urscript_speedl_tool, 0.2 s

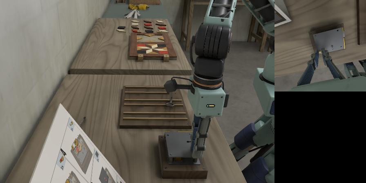R 160 443 552, -1 100 0, -3 0 100, 15. Base. Camera 520, 1 46 89, 100 -1 0

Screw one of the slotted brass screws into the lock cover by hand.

speedl(in_tool([0.000, 0.003, 0.005, 0.02, 0.00, -2.09]), a=5)
rq_move(227)
set_base([0.000, 0.000, 0.00])
